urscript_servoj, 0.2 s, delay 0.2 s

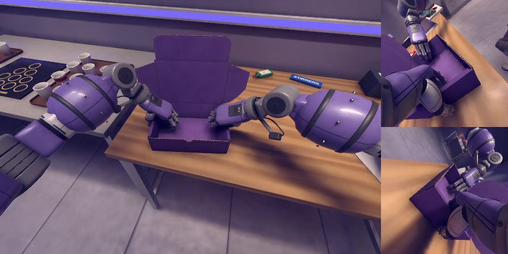R joints 89 49 -74 98 80 -41 -55, 565 -114 34, 45 0 -90, 4 100 2, 22, tips 15 31 123, 21 69 125, 5 68 124, -12 66 122. L joints 84 29 -52 76 80 -78 -62, 567 105 23, 9 10 -99, 4 99 10, 52, tips 15 -16 125, 24 -88 126, 4 -78 125, -13 -78 121. Torso joints 377. Base. Head 0 49. Camera 180 0 473, 65 0 -76, 0 -100 0
servoj([1.5520, 0.8538, -1.2848, 1.7113, 1.3994, -0.7133, -0.9541]) # right
rq_move(196) # right
set_thumb([0.015, 0.031, 0.123]) # right
set_index([0.021, 0.069, 0.125]) # right
set_middle([0.005, 0.068, 0.124]) # right
set_ring([-0.012, 0.066, 0.122]) # right
servoj([1.4626, 0.5139, -0.9001, 1.3222, 1.3909, -1.3615, -1.0812]) # left
rq_move(117) # left
set_thumb([0.015, -0.016, 0.125]) # left
set_index([0.024, -0.088, 0.126]) # left
set_middle([0.004, -0.078, 0.125]) # left
set_ring([-0.013, -0.078, 0.121]) # left
set_torso([0.377])
set_base([0.000, 0.000, 0.0000])
set_head([0.0011, 0.8601])

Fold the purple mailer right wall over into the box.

servoj([1.5421, 0.8583, -1.2880, 1.7204, 1.3581, -0.6917, -0.9402]) # right
rq_move(240) # right
set_thumb([0.017, 0.046, 0.119]) # right
set_index([0.020, 0.057, 0.122]) # right
set_middle([0.005, 0.063, 0.123]) # right
set_ring([-0.012, 0.063, 0.122]) # right
servoj([1.4572, 0.5117, -0.9123, 1.3246, 1.3690, -1.3527, -1.0789]) # left
rq_move(130) # left
set_index([0.021, -0.078, 0.125]) # left
set_middle([0.004, -0.077, 0.125]) # left
set_base([0.000, 0.000, -0.0001])
set_head([0.0028, 0.8600])
